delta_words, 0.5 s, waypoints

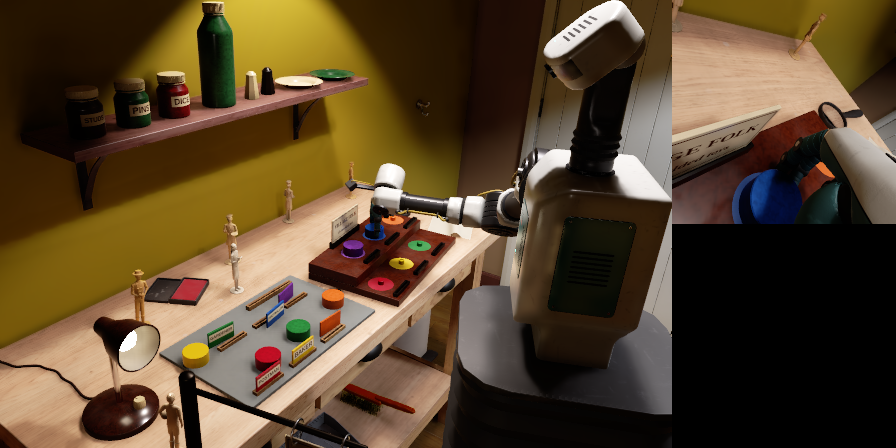R 134 727 1555, -3 100 2, 0 -2 100, 47, tips 15 14 124, 24 77 125, 6 75 125, -10 43 56, -22 42 51. Base. Camera 1684, 1 42 91, 100 -2 0

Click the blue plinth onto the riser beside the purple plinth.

R right 3 down 21 near 2 tipaway 0 close 15t503533491i499483497m499486496r500500500l500500500 B500500500
